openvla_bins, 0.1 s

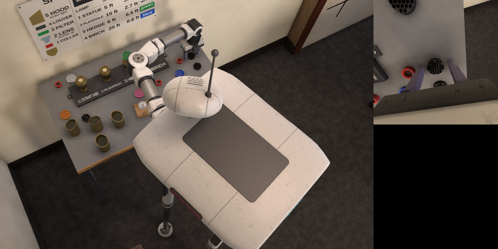R 25 -369 2036, -5 42 91, 88 -41 23, 60. Base. Camera 1719, 5 -41 -91

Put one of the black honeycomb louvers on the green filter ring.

128 128 128 128 128 128 78 128 128 128
